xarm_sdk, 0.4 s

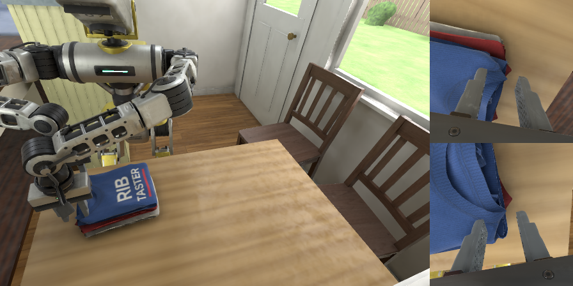R 348 -114 862, 4 0 -100, 24 -97 1, 36. L 463 -85 863, -4 -2 -100, 24 -97 1, 34. Base. Camera 833 165 1395, -75 19 -64, 17 98 9
right.set_servo_cartesian([347.9, -113.7, 862.2, 179.6, -2.5, 14.0])
right.set_gripper_position(275)
left.set_servo_cartesian([462.9, -85.2, 863.1, 179.5, 2.6, 14.1])
left.set_gripper_position(266)
base.move(0.0, 0.0, 0.0)

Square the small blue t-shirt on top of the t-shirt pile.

right.set_servo_cartesian([352.7, -114.2, 864.8, 188.5, -3.0, 14.2])
right.set_gripper_position(252)
left.set_servo_cartesian([461.7, -87.5, 864.4, 188.6, 3.0, 14.2])
left.set_gripper_position(242)
